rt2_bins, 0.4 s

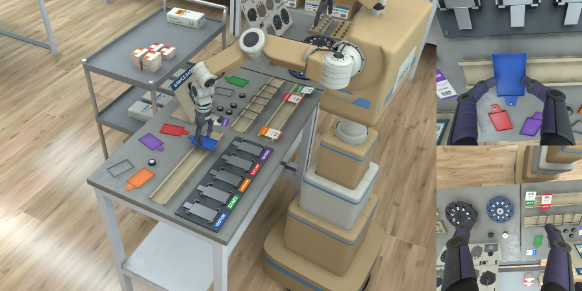R 325 -329 322, 0 1 -100, 0 100 1, 126, tips 0 -74 146, 0 74 147. L 461 378 54, 0 0 -100, -11 99 0, 40, tips 0 28 146, 0 -29 147. Base. Camera -354 1448 1204, 43 -61 -66, -82 -57 0

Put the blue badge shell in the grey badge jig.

0 128 128 128 128 128 128 0 128 128 128 128 128 128 94 178 138 128 128 128 203 128 128 128 128 128 128 128 128 128
